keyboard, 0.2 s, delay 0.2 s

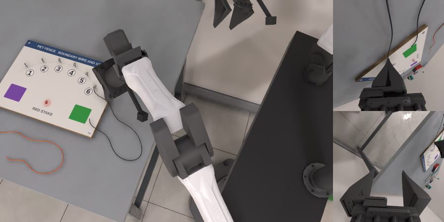R 178 736 606, -54 83 -13, -76 -55 -34, 75. L -181 809 386, -61 79 10, -63 -41 -67, 0. Camera 1635, 0 92 40, 100 0 0

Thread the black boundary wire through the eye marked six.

L> d2 f2 s1
